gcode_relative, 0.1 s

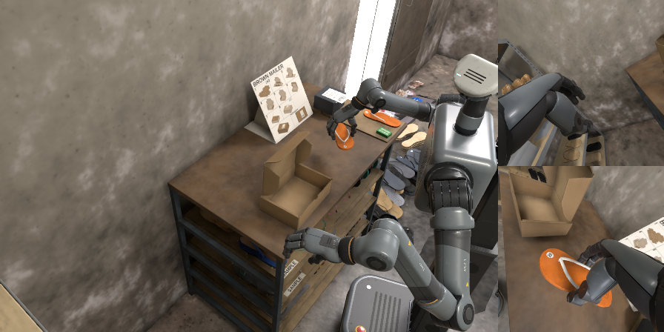R 419 -297 132, -9 4 -100, 92 39 -7, 62, tips 16 6 124, 27 83 125, 6 84 124, -16 83 121. L 397 481 335, 42 -4 -91, -90 8 -42, 46, tips 17 -16 124, 26 -78 125, 6 -78 125, -15 -78 121. Base. Camera 296 1144 1249, 26 -69 -68, -94 -35 0

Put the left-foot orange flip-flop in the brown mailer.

T1 G91 G1 X1.5 Y30.9 Z-0.2 A-1.6 B3.8 C-4.6 S46.9
T2 G91 G1 X0.0 Y0.0 Z0.0 A0.0 B0.0 C0.0 S46.2
